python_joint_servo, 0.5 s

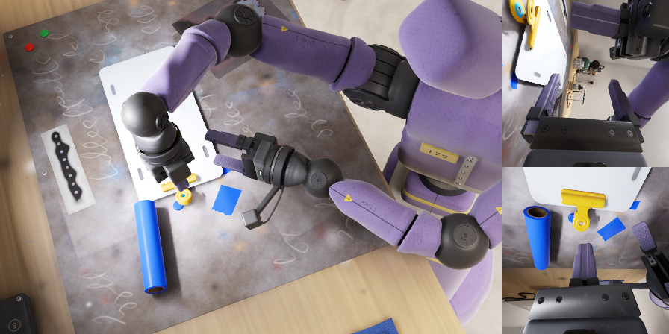R joints -10 114 28 75 120 -98 -62, 354 -388 80, 5 17 -98, -87 49 4, 0. L joints 94 -22 -86 78 26 -16 145, 283 -354 95, 6 -100 -7, 0 -7 100, 68. Torso joints 201. Camera 716 -23 1053, -39 -25 -89, -42 90 -7
right.servo_j([-0.173, 1.987, 0.483, 1.306, 2.098, -1.706, -1.084])
right.gripper.move(0.000)
left.servo_j([1.634, -0.383, -1.496, 1.363, 0.460, -0.278, 2.532])
left.gripper.move(0.068)
torso.move(0.201)

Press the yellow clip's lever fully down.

right.servo_j([-0.185, 1.946, 0.465, 1.355, 2.068, -1.656, -1.072])
left.servo_j([1.491, -0.396, -1.518, 1.321, 0.378, -0.245, 2.475])
